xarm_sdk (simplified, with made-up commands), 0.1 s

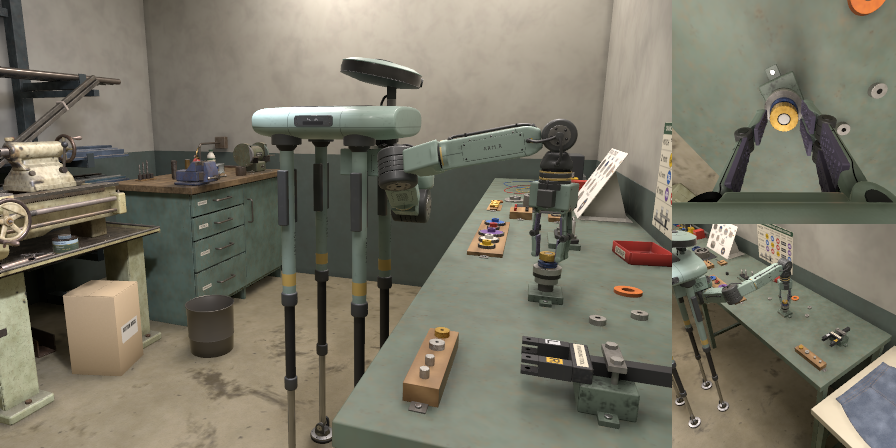R 613 -368 969, 0 0 -100, 91 -41 0, 43. Base. Camera 560 -1507 1241, -36 91 -20, 93 36 0
arm.set_servo_cartesian([612.5, -367.7, 968.9, -179.9, 0.1, 65.8])
arm.set_gripper_position(303)
base.move(0.0, 0.0, 0.0)

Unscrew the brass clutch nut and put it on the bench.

arm.set_servo_cartesian([612.5, -367.7, 968.9, -179.9, 0.1, 37.3])
arm.set_gripper_position(176)
